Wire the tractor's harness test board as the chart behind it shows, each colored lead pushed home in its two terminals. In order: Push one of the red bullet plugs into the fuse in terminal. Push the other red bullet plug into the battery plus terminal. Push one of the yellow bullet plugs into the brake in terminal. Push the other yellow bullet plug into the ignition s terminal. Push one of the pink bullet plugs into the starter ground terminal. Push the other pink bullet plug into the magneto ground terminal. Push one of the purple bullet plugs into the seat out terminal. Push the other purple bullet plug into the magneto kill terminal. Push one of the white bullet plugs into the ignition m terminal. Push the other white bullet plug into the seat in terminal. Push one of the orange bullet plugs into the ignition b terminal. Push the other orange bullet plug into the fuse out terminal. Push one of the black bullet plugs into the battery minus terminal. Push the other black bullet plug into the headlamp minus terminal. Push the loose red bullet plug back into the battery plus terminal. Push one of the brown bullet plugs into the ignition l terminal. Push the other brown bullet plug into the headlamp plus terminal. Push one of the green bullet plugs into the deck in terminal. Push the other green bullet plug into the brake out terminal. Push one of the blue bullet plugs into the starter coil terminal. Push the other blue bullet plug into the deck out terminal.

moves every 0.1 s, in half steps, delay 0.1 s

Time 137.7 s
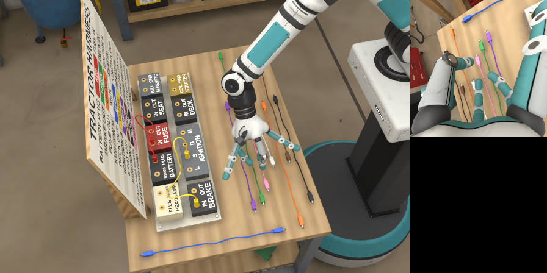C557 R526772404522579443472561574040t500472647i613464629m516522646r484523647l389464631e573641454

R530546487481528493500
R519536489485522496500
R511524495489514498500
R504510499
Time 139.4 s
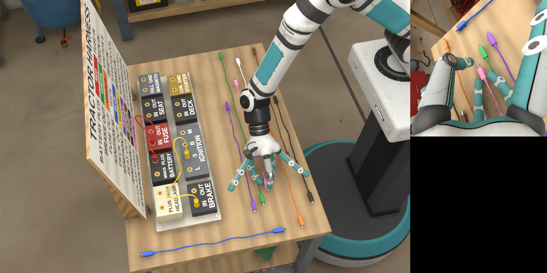C557 R531786397514571431485570570038t500472647i613464629m516521646r484521646l389464631e565649451

Rt500502500m499501501r501500501
R503504501t500505500m497498501r503497501
R503506501t500505500
R503508501t500505500m497497500r503497500
Rt500501500m499501500r501500500
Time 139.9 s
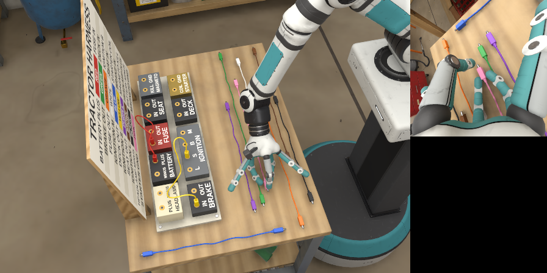C557 R531786397514571431485570570028t500477647i613464629m514516646r487517646l389464631e565650451

R504506499t500509496i498501502m495496497r505495497l500500499
R504504499t500518490i494502505m490490493r510488492l502501502
Rt500524485m486485489r514483488l505502505
Rt500517489i494502505l506502505
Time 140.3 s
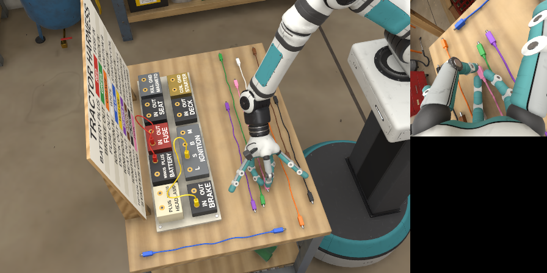C557 R531787397514571431485570570007t500494638i609465633m512508642r489508643l392465633e565650451

Rt500506496i494502505m488493493r512492492l506502505
Rt500498503i494502505m490497497r509497496l506502505
Rt500492506i494502504m494502500r506501499l506502504
Rt500489508i494502504m496505501r504504501l506502504
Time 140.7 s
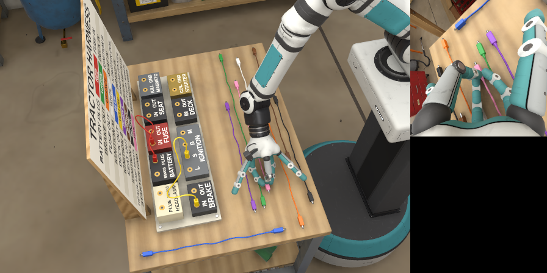C557 R531787397514571431485570570004t500496637i602467638m512506642r489506642l399467639e564651451

Rt500490506i493502504m497506501r503505501
Rt500489507i512496490m501508504r499508504l487496489
Rt500492504i512496491m501508504r500508504
Ri512496491m500508504r501507503
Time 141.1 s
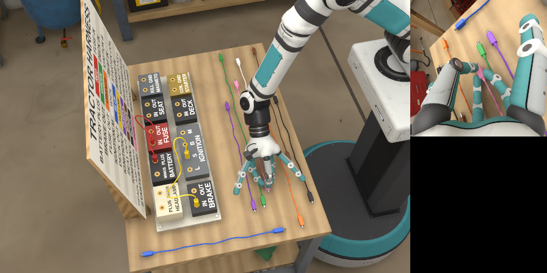C557 R531787397514571431485570570019t500483646i606466634m513511645r487513646l394466635e565650451

Ri506498495m499508503r502506502l493498494
Rm498508502r502506501
Rt500501500i502499498m497506501r502504501
R499498503t500502499m496501499r503500499l501500501
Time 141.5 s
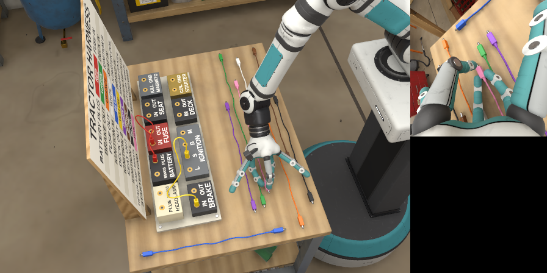C557 R531787397514571431485570570022t500481646i612464630m513513646r487514647l387463629e565650451

R499494503t500507497i497501503m494496497r506496497l504501504
R502488503t500511494i494502505m492493495r509491494l506502505
R502480503t500511494m491492494r509490493l506502505
R501472502t500507496i494502505r509493495l506502505
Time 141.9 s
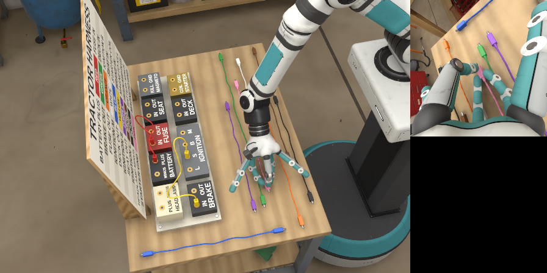C557 R531785397514571431485570570010t500491641i607465634m512509644r488509645l392465634e566649452

R501468502t500491505i505498495m500505502r501505502l495498496
R503468501m501508504r500506503
R504470502m500508504r501507503
R501474502t500497502m498506502r503505501
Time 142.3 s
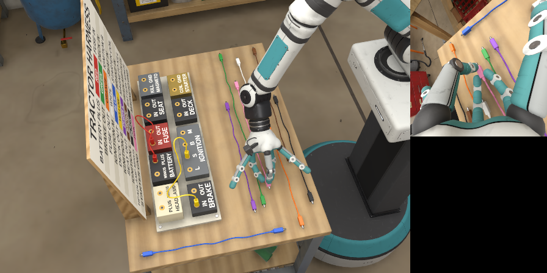C557 R531777397514571431485570570022t500483646i612464629m513514648r487515648l388464630e570644452

R501480502m496504501
R501488502m496503500r504502500
Rm496501499r504500499
Rm496500498
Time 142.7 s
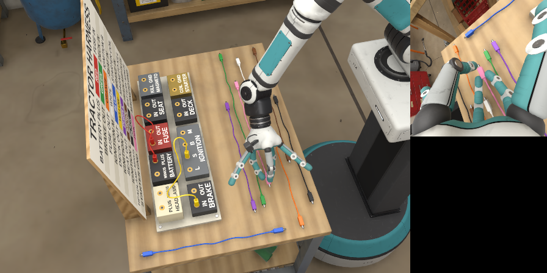C557 R531776397514571431485570570025t500483646i612463629m512518649r488518648l388464630e572643453

Rm495499498r505498498
Rm495498498r505497498
hold
R502496503m494497497r505497497
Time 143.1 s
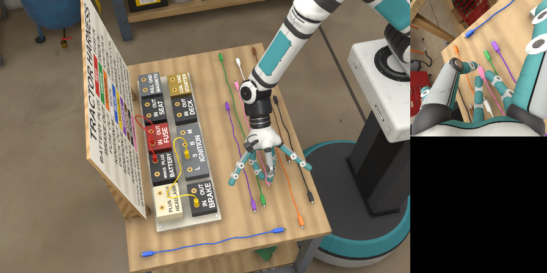C557 R531776397514571431485570570023t500482647i612463629m512517648r488517648l388464630e572643453

R495486511506494501500m494497497r506497497
R486474522512486504500m494497497r506497497
R472468541516478506500m493497497r506497497
R459466561521474505500r507497497
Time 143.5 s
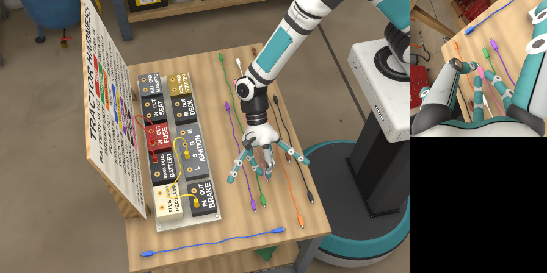C557 R527771403520578441474563574021t500483647i612463629m512515647r488515647l388464630e574641454

R451468574523472509500
R449470578524472510500m493497498
R447472579522472512500
R446474580521470513500r508498497
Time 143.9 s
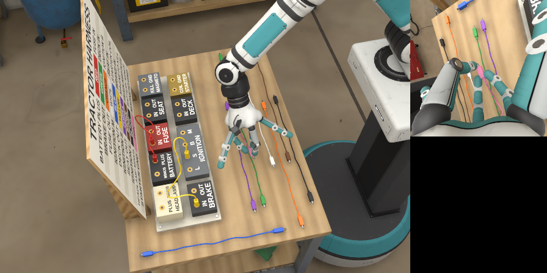C557 R515765421524588459454547575020t500483646i612463629m512514647r488514647l388464630e574640458

R447476582521470513500m492498497
R447476582521472513500
R448478584520472515500r509498497
R448480584520470518500m491499497
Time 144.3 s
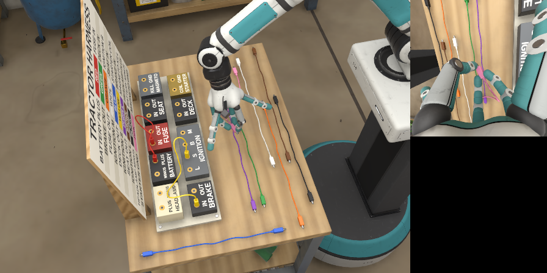C557 R504761437522595476436533570020t500483646i612463629m512513647r488514647l388464630e573641461

R448480581517470518500
R448480581517470518500
R448482584516470520500m491500497r510498497
R449482582515472522500
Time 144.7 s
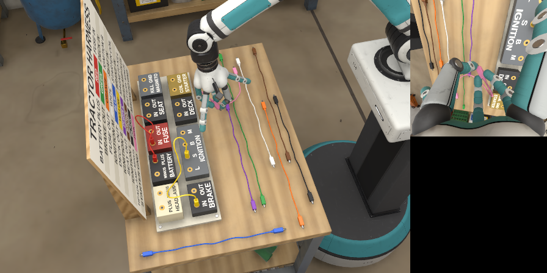C557 R492757455512599491419515556020t500483646i612463629m512513647r488514647l388464630e572642465

R448482584515472522500m490500497
R447482582513470523500
R447484582510470522500r511498496
R449486582508472523500
